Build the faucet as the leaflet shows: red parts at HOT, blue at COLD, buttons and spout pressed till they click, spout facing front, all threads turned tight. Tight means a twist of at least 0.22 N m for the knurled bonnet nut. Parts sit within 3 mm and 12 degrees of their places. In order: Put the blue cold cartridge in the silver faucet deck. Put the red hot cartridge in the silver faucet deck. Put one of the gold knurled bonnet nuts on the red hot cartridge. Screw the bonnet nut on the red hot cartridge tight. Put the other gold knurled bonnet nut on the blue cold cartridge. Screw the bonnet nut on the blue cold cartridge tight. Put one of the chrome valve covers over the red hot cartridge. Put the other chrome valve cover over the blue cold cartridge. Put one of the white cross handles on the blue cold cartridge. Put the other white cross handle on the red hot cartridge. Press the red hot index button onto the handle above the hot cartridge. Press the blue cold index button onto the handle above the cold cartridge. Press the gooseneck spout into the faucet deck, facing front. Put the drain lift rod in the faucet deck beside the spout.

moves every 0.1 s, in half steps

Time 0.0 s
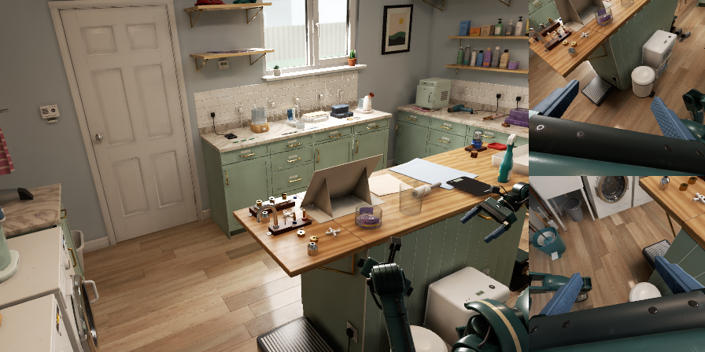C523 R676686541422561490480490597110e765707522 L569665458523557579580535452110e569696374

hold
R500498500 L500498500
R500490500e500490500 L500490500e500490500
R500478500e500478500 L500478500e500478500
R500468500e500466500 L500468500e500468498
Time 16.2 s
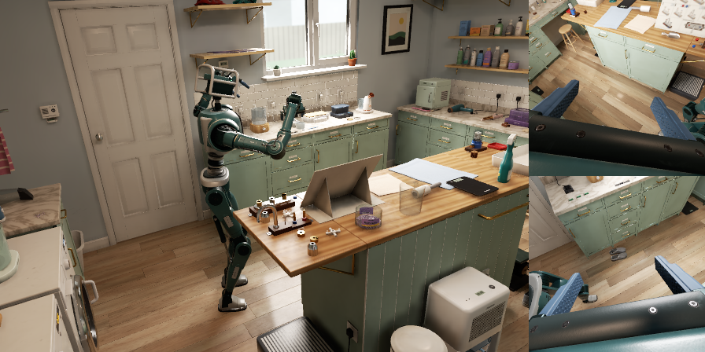C523 R532633792497561579599491512110e505653705 L459611906577557471445535424110e375643913

B503503491
B507506482
B511510471
B514514462
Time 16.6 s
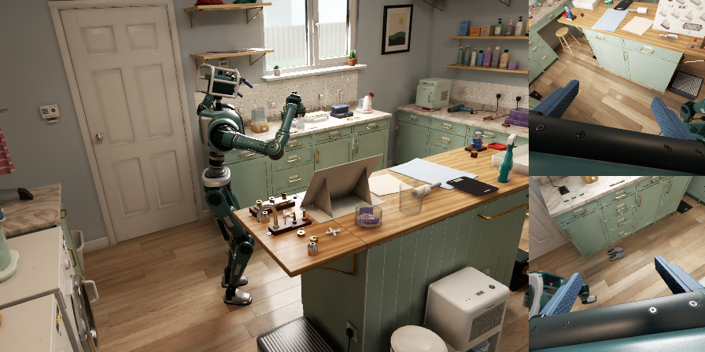C523 R534633789501561579599490506110e502653704 L466611906575557467441535427110e383643918

B517517453
B520519445
B523521437
B525523431
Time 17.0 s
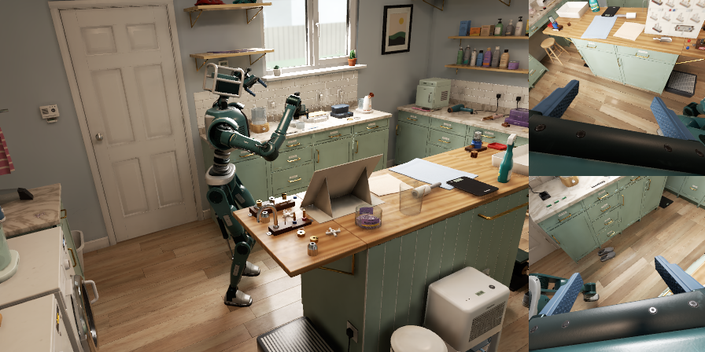C523 R538633781512561578599490493110e494653700 L487611906570557457432535436110e411643930

B527524427
B528525423
B530526421
B530527419
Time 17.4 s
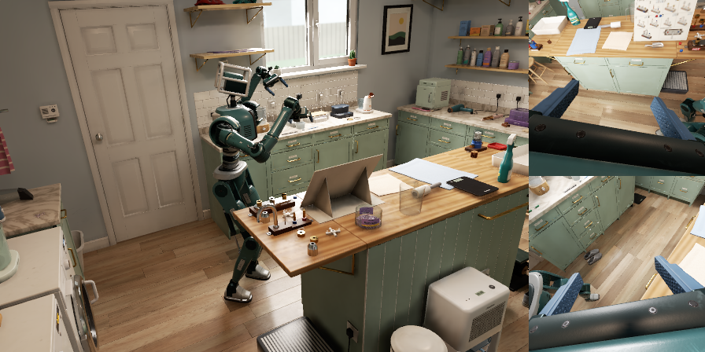C523 R544633763531561573594490468110e482653696 L526611897557557440418535455110e454643940

B530527419
B529526420
B528525423
B527524427
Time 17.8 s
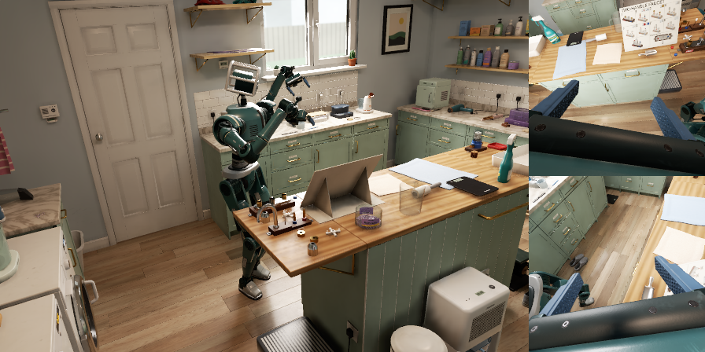C523 R545633746547561563584490447110e469653695 L560611881541557429409535476110e500643939

B525523431
B523522437
B520519444
B517516452
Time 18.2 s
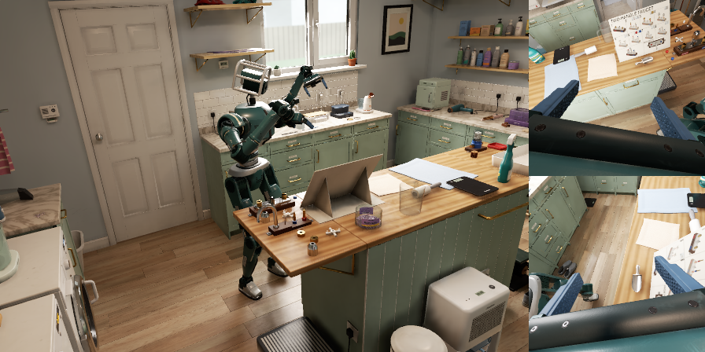C523 R543633732558561553572490432110e459653697 L583611862526557422407535494110e535643930

B514513461
B511511470
B507507480
B504504490
